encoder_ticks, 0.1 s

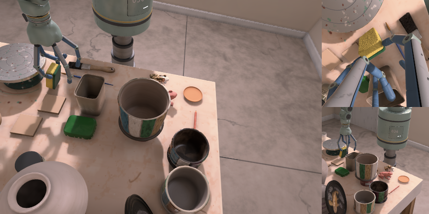R joints 47 20 17 20 -27 12 -100, 248 -437 99, 0 -1 -100, 70 71 0, 110, tips 0 43 111, 34 -11 192, 41 57 192, -41 57 192, -34 -11 192. Torso joints 281. Camera 852 -551 691, -37 45 -81, 62 77 15
2583,2277,2239,2281,1736,2185,913,110,0,43,111,34,-11,192,41,57,192,-41,57,192,-34,-11,192,281

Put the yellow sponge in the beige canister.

2576,2261,2233,2280,1739,2204,927,110,0,43,111,32,-10,192,41,57,192,-41,57,192,-33,-10,192,281
